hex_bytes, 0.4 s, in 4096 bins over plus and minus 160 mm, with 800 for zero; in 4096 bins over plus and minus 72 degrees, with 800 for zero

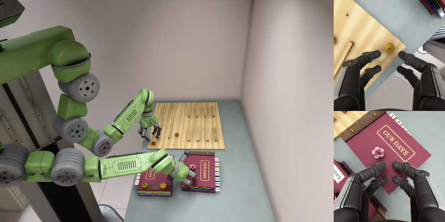R 37 837 684, 43 82 38, 66 0 -75, 12, tips 18 -14 146, 18 14 147, -18 14 147, -18 -14 147. L -149 851 975, 0 100 0, -84 0 -54, 35, tips 18 25 146, 18 -25 147, -18 -25 147, -18 25 146. Base. Camera 904, -4 57 82, 100 7 0

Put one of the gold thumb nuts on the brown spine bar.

800800800800800800E7680080080080080080080080080080080080080F7FF893800800800B9C800800800800800800800800800800800800800800800
